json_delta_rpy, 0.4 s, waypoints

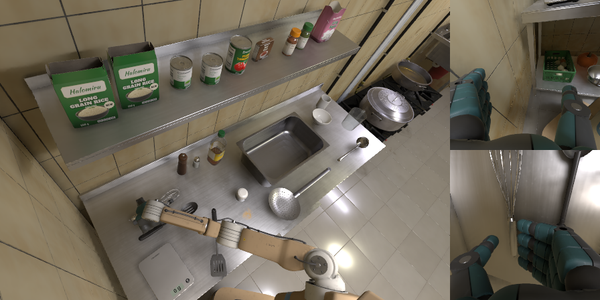R 730 -396 904, 22 -19 -96, -69 66 -29, 42, tips 0 -72 180, 43 -5 172, 14 -5 172, -14 -5 172, -43 -5 172. L 264 259 768, 79 -43 -43, -52 -84 -12, 156, tips 0 97 180, 43 -93 183, 14 -93 183, -14 -93 183, -43 -93 183. Camera 515 -16 2130, -7 -58 -81, -97 -15 18

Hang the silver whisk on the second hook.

{"right": {"position": {"x": 0.4, "y": -4.5, "z": -9.8}, "rotation": {"roll": 0.0, "pitch": 0.0, "yaw": -0.5}, "thumb": {"thumb_x": 0.0, "thumb_y": 0.4, "thumb_z": 0.0}, "index": {"index_x": 0.0, "index_y": 0.6, "index_z": -0.1}, "middle": {"middle_x": 0.0, "middle_y": 0.6, "middle_z": -0.1}, "ring": {"ring_x": 0.0, "ring_y": 0.6, "ring_z": -0.1}, "little": {"little_x": 0.0, "little_y": 0.6, "little_z": -0.1}}, "left": {"position": {"x": -0.1, "y": 0.1, "z": 0.0}, "rotation": {"roll": 0.0, "pitch": -0.1, "yaw": 0.0}}}
